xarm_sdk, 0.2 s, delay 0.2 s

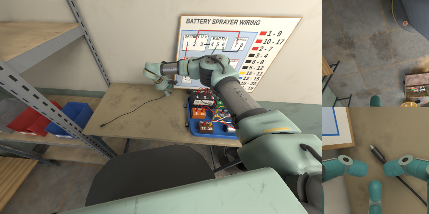R 645 -154 35, 27 -44 -86, -45 73 -52, 22, tips 0 -19 133, 17 10 133, -16 9 133. L 220 384 325, 0 0 -100, 0 -100 0, 142, tips 0 82 147, 71 -41 147, -71 -41 147. Base. Head -10 50. Camera 101 -11 530, 63 -11 -77, -17 -99 0
right.set_servo_cartesian([644.7, -153.7, 35.0, -148.9, 0.2, -148.4])
right.set_gripper_position(129)
right.move_thumb(0.0, -18.7, 132.6)
right.move_index(16.6, 9.7, 132.6)
right.move_middle(-16.0, 8.9, 132.6)
left.set_servo_cartesian([219.8, 384.3, 325.4, 179.9, 0.1, 0.0])
left.set_gripper_position(850)
left.move_thumb(0.0, 82.0, 146.6)
left.move_index(71.1, -41.0, 146.5)
left.move_middle(-71.1, -41.0, 146.5)
base.move(0.0, 0.0, 0.0)
head.move(-9.9, 50.1)

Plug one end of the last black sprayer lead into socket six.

right.set_servo_cartesian([643.3, -168.2, 13.9, -148.5, 0.0, -137.8])
right.set_gripper_position(128)
right.move_thumb(0.0, -18.3, 132.5)
right.move_index(16.7, 9.8, 132.5)
right.move_middle(-16.1, 9.1, 132.7)
left.set_servo_cartesian([219.8, 383.8, 325.5, 180.0, 0.1, 0.0])
base.move(0.0, -0.1, 0.0)
